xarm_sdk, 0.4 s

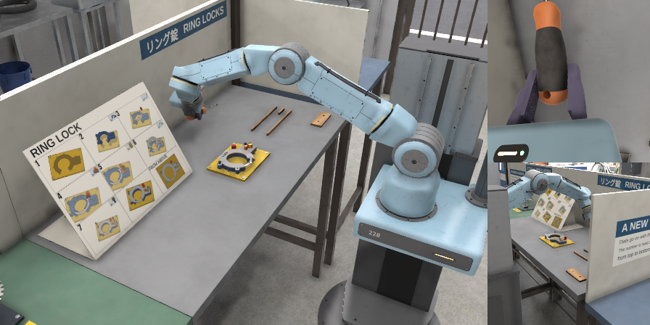R 45 -703 923, -47 -14 -87, -13 99 -9, 34. Camera 1214 113 1679, -73 -40 -55, -48 88 0
arm.set_servo_cartesian([45.1, -702.6, 922.8, -173.9, -29.1, -175.8])
arm.set_gripper_position(400)

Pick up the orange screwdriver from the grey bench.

arm.set_servo_cartesian([51.8, -673.4, 1007.4, -176.1, -2.2, -177.0])
arm.set_gripper_position(0)
